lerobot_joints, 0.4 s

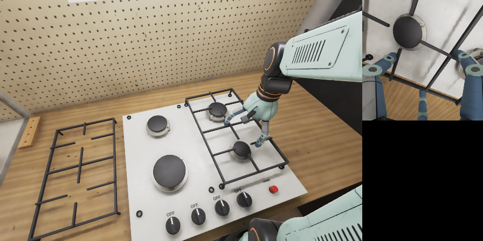R joints 26 -11 123 5 59 -23, 279 -129 916, -5 1 -100, 99 -9 -5, 122, tips 0 -65 149, 66 37 146, -57 33 148. Torso joints 109. Base. Head -17 53. Camera 65 188 1349, 58 -18 -79, -30 -96 0
{"j1.pos": 25.8, "j2.pos": -10.9, "j3.pos": 123.4, "j4.pos": 5.3, "j5.pos": 59.0, "j6.pos": -23.0, "grip.pos": 86, "thumb_x.pos": 0.0, "thumb_y.pos": -65.2, "thumb_z.pos": 148.7, "index_x.pos": 65.7, "index_y.pos": 37.3, "index_z.pos": 146.2, "middle_x.pos": -57.2, "middle_y.pos": 33.2, "middle_z.pos": 148.1, "t1.pos": 109.0, "forward.pos": 0.0, "left.pos": 0.0, "turn_left.pos": 0.0, "pan.pos": -17.2, "tilt.pos": 52.6}

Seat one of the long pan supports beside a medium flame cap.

{"j1.pos": 26.3, "j2.pos": -10.4, "j3.pos": 124.2, "j4.pos": 6.4, "j5.pos": 57.7, "j6.pos": -24.3, "grip.pos": 75, "thumb_x.pos": 3.0, "thumb_y.pos": -38.2, "thumb_z.pos": 147.8, "index_x.pos": -3.3, "index_y.pos": 5.3, "index_z.pos": 133.2, "middle_x.pos": -2.5, "middle_y.pos": 18.1, "middle_z.pos": 138.0, "t1.pos": 109.1, "forward.pos": 0.0, "left.pos": 0.1, "turn_left.pos": 0.0, "pan.pos": -17.2, "tilt.pos": 52.6}
